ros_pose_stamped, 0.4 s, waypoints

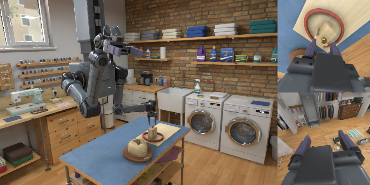R 684 -376 886, 95 -24 -21, -22 -97 10, 94. L 170 530 162, -1 0 -100, 86 51 0, 49. Base. Camera 1154 -928 903, -60 76 -23, 79 61 -3
right_pose: {position: {x: 0.6838, y: -0.3763, z: 0.8857}, orientation: {x: 0.776, y: -0.055, z: 0.619, w: 0.111}}
right_gripper: {position: 0.0940}
left_pose: {position: {x: 0.1699, y: 0.5297, z: 0.1623}, orientation: {x: -0.497, y: -0.868, z: 0.000, w: 0.003}}
left_gripper: {position: 0.0491}
base: {forward: 0.0000, left: 0.0000, turn_left: 0.000}

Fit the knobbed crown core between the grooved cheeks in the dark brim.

right_pose: {position: {x: 0.6839, y: -0.3762, z: 0.8858}, orientation: {x: 0.776, y: -0.055, z: 0.619, w: 0.110}}
left_pose: {position: {x: 0.1703, y: 0.5296, z: 0.1434}, orientation: {x: -0.497, y: -0.867, z: 0.000, w: 0.004}}
base: {forward: 0.0001, left: 0.0001, turn_left: 0.000}
